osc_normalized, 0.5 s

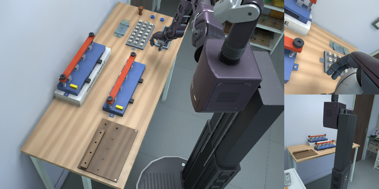R 178 -532 136, 0 0 -100, 63 -78 0, 36, tips 12 15 105, 20 64 106, 6 64 105, -8 34 55, -18 33 50. Base. Camera 405 624 1284, -9 -59 -80, -100 5 8

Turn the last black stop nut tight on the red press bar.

[-0.187, -0.032, 0.031, 0.002, 0.001, 0.513, 0.10, 0.000, 0.000, 0.000, 0.000, 0.000, 0.000, 0.000, 0.000, 0.000, 0.000, 0.000, 0.000, 0.000, 0.000, 0.000, 0.000, 0.000, 0.000]
